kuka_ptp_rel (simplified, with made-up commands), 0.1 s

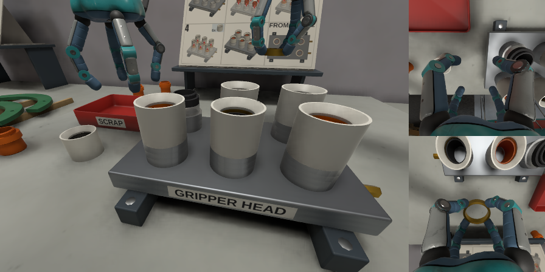R joints 96 28 -68 71 94 -97 20, 518 -54 188, 0 1 -100, 74 68 1, 43, tips 0 -28 122, 28 0 123, 0 28 123, -28 0 123. L joints 86 58 -69 114 -83 90 28, 411 182 147, 0 0 -100, 68 -73 0, 75, tips 0 44 123, 44 0 123, 0 -45 123, -44 0 123. Torso joints 406. Base. Head 10 31. Camera 166 15 200, 84 14 -52, 17 -99 0

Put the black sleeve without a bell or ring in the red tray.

R: PTP_REL {A1 0.29, A2 0.72, A3 -1.27, A4 -0.42, A5 0.77, A6 0.86, A7 -1.07}
R: GRIP(28.3)
L: PTP_REL {A1 1.60, A2 -3.42, A3 -0.11, A4 -2.79, A5 0.32, A6 0.60, A7 0.97}
L: GRIP(75.9)
